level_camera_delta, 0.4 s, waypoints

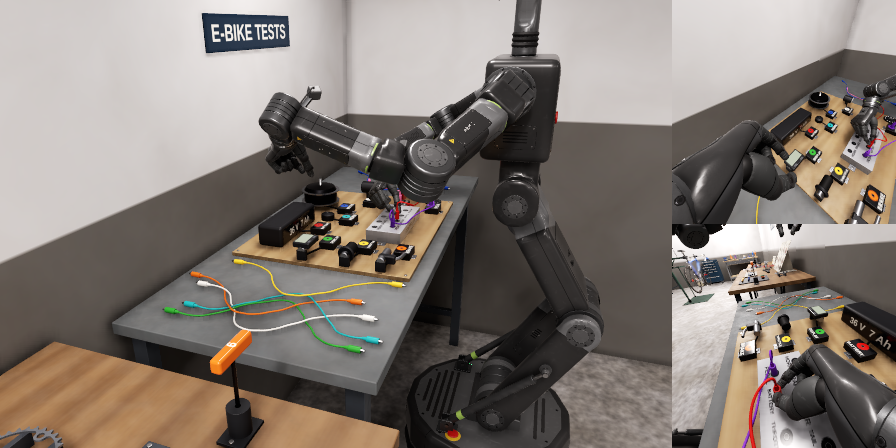R 168 520 1488, 42 75 -52, -78 1 -62, 1, tips 15 35 124, 17 56 125, 7 45 62, -10 43 56, -22 42 51. L -81 309 1185, 45 82 35, 62 -1 -78, 10, tips 15 -29 125, 15 -64 126, 6 -44 74, -10 -40 66, -21 -39 60. Base. Camera 1421, -1 35 94, 100 2 0

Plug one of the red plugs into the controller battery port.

R500504500500500500499t501514495i502486494m500500500r500500500l500500500 L500500500500500501501t500500500i499500500m500500500l501500500 B499500500
